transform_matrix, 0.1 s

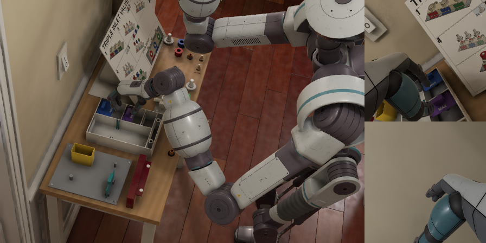R 721 -100 658, 69 72 -9, 72 -69 7, 119, tips 21 -14 152, 30 130 154, 6 130 155. L 680 -26 101, 12 3 -99, -97 19 -12, 37, tips 21 -30 153, 34 -87 155, 10 -86 154. Camera 574 1358 1775, -5 -63 -78, -99 -8 12
right matrix: 0.008 0.723 0.691 0.721 0.114 -0.687 0.718 -0.100 0.993 0.073 -0.088 0.658; gripper: 0.119; thumb: 0.021 -0.014 0.152; index: 0.030 0.130 0.154; middle: 0.006 0.130 0.155
left matrix: -0.188 -0.974 0.124 0.680 -0.981 0.193 0.034 -0.026 -0.057 -0.115 -0.992 0.101; gripper: 0.037; thumb: 0.021 -0.030 0.153; index: 0.034 -0.087 0.155; middle: 0.010 -0.086 0.154

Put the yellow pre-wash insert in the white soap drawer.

right matrix: 0.008 0.723 0.691 0.721 0.114 -0.687 0.718 -0.100 0.993 0.073 -0.088 0.657
left matrix: 0.063 -0.993 0.099 0.697 -0.997 -0.058 0.051 0.002 -0.045 -0.102 -0.994 0.113; gripper: 0.056; thumb: 0.021 -0.019 0.153; index: 0.033 -0.098 0.154; middle: 0.009 -0.096 0.154
